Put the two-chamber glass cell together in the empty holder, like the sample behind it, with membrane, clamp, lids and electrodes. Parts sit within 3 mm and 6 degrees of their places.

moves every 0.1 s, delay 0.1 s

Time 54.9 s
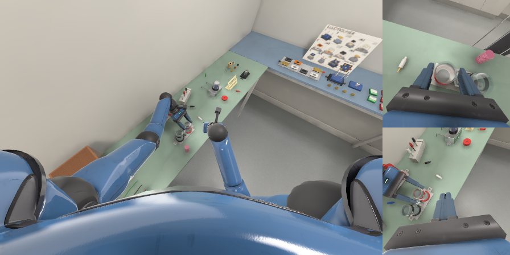C559 R526663349501576565600500498002e552654245 L494692363555576464445500416060e452630306

L500486500
L499479499500499500500
L497474498500498500500
L490476494500495500500
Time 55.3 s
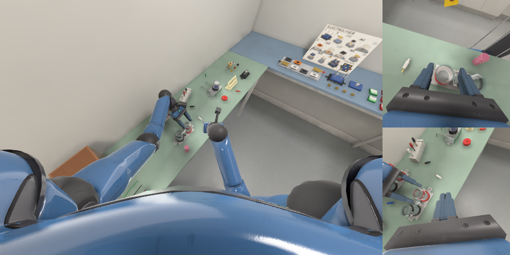C559 R526663349501576565600500498002e552654244 L493685363555576465446500416060e452631305

L481484489499490500500
L474492485499486500500
L470495483500484500500
L468496483500483500500
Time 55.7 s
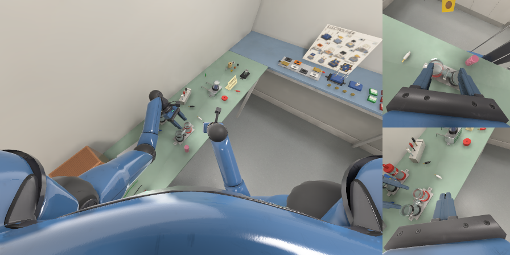C559 R526663349501576565600500498002e552654245 L484678358560576475461500408060e447639295

L468496482499483500500
L468495482499483500500
L468496483500483500500
L468496484500483500500
